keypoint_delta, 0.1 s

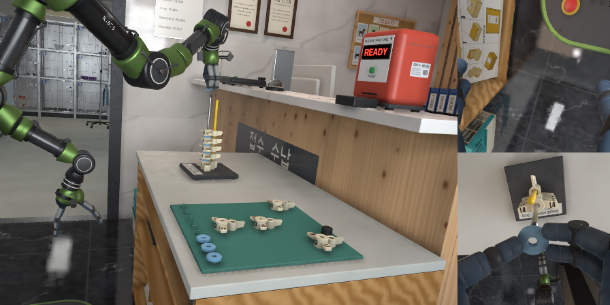R -62 55 1354, 9 99 7, 33 4 -94, 17, tips 0 -18 129, 12 15 130, -12 18 130. L -482 570 1211, 22 97 10, -87 24 -42, 126, tips 0 75 145, 12 -74 147, -12 -74 147. Base. Camera 1118, 2 21 98, 100 -9 0

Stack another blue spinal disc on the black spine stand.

R506514501504500485494499513t500502499i500499499m500496498 L500500500500500500500500500 B500500500
